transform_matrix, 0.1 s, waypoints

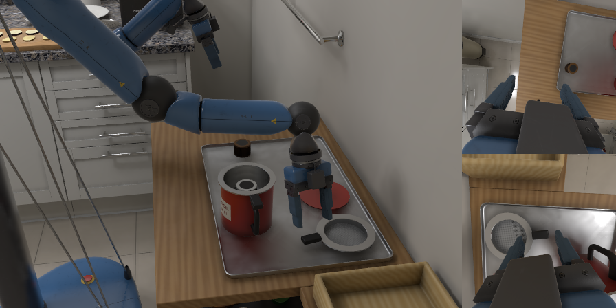R 593 -520 82, 1 -34 -94, -100 -4 0, 64. L 570 84 249, 33 -9 -94, -26 -97 0, 94. Base. Camera 119 -1322 802, 29 81 -52, 94 -34 -1
right matrix: 0.038 -0.999 0.009 0.593 -0.941 -0.039 -0.336 -0.520 0.336 0.004 -0.942 0.082; gripper: 0.064
left matrix: 0.908 -0.256 0.331 0.570 -0.241 -0.967 -0.088 0.084 0.343 0.000 -0.939 0.249; gripper: 0.094
base: 0.000 0.000 0.000

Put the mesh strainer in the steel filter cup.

right matrix: -0.010 -1.000 -0.005 0.593 -0.940 0.011 -0.342 -0.520 0.342 0.001 -0.940 0.075
left matrix: 0.914 -0.248 0.320 0.570 -0.235 -0.969 -0.079 0.084 0.330 -0.003 -0.944 0.249
base: -0.001 0.000 0.000
